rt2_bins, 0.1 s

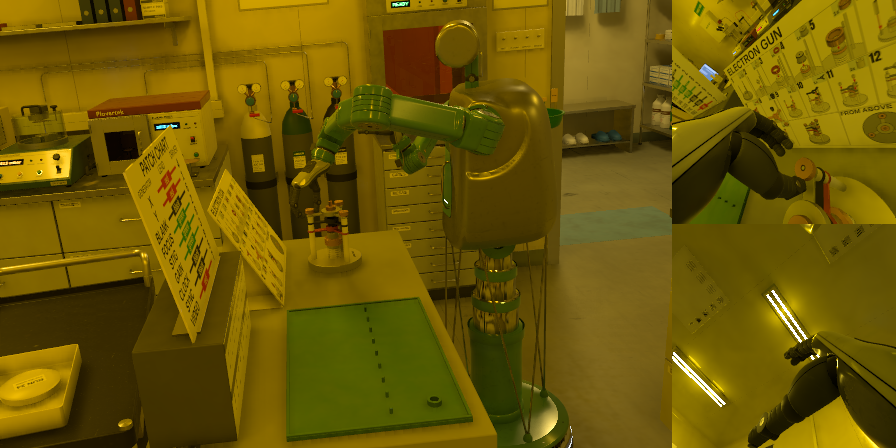R 376 -251 347, 93 0 36, -36 0 93, 96, tips 15 -12 123, 21 106 124, 4 106 125. L 520 204 171, 0 0 -100, -64 -76 1, 41, tips 14 -16 125, 24 -72 126, 7 -72 125. Base. Camera 211 1930 702, 13 -94 -31, -99 -11 -8

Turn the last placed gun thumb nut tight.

0 128 128 128 128 128 128 0 128 128 128 128 128 128 128 128 128 132 130 128 128 128 128 158 128 127 128 128 128 128 128 128 128 128 128 128
